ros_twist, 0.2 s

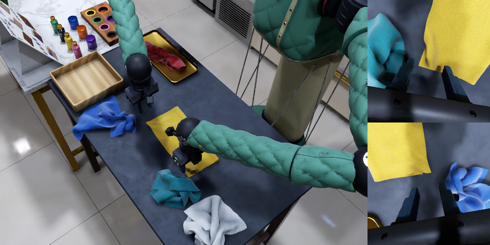R 709 -45 99, 0 0 -100, 99 12 0, 35. L 676 228 47, 0 0 -100, -99 -11 0, 50. Base. Camera 992 712 1104, -30 -50 -81, -86 51 0

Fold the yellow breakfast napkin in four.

right_twist: {linear: {x: 0.000, y: 0.002, z: 0.002}, angular: {x: 0.00, y: 0.00, z: 0.00}}
right_gripper: {position: 0.035}
left_twist: {linear: {x: -0.024, y: 0.041, z: 0.099}, angular: {x: 0.00, y: 0.00, z: 0.00}}
left_gripper: {position: 0.046}
cmd_vel: {linear: {x: 0.000, y: 0.000}, angular: {z: 0.00}}
